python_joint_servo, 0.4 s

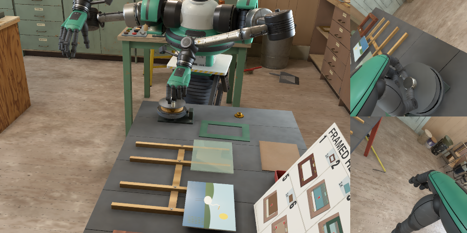R joints 55 75 -19 116 -107 88 -150, 488 -347 245, 0 0 -100, 100 0 0, 96, tips 15 -12 123, 21 106 124, 4 106 125, -13 107 122, -28 104 102. L joints 112 31 -111 123 54 -72 97, 448 8 68, -1 -1 -100, -100 9 1, 10, tips 17 -30 106, 18 -64 107, 6 -45 63, -10 -43 56, -22 -42 51. Torso joints 217. Base. Camera 1649 354 644, -86 -24 -45, -28 96 3
right.servo_j([0.960, 1.310, -0.325, 2.023, -1.873, 1.543, -2.623])
right.gripper.move(0.096)
right.move_thumb(0.015, -0.012, 0.123)
right.move_index(0.021, 0.106, 0.124)
right.move_middle(0.004, 0.106, 0.125)
right.move_ring(-0.013, 0.107, 0.122)
right.move_little(-0.028, 0.104, 0.102)
left.servo_j([1.956, 0.535, -1.932, 2.140, 0.943, -1.256, 1.690])
left.gripper.move(0.010)
left.move_thumb(0.017, -0.030, 0.106)
left.move_index(0.018, -0.064, 0.107)
left.move_middle(0.006, -0.045, 0.063)
left.move_ring(-0.010, -0.043, 0.056)
left.move_little(-0.022, -0.042, 0.051)
torso.move(0.217)
base.move(0.000, 0.000, 0.000)

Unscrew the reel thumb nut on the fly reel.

right.servo_j([0.963, 1.304, -0.328, 2.019, -1.877, 1.544, -2.625])
left.servo_j([1.858, 0.221, -1.828, 1.841, 1.221, -1.813, 2.445])
left.gripper.move(0.000)
left.move_thumb(0.018, -0.037, 0.103)
left.move_index(0.019, -0.057, 0.104)
left.move_little(-0.021, -0.042, 0.051)
